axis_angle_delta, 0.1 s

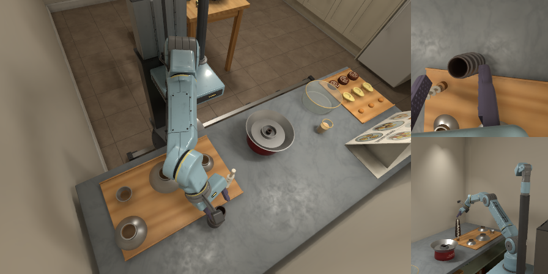R 748 -241 214, 56 16 -81, 27 -96 0, 60. Base. Camera 817 -353 831, -41 31 -86, 50 86 8

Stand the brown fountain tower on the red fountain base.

position: 1.1 0.4 -1.3; rotation: 0.17 -0.43 -0.89 0.6
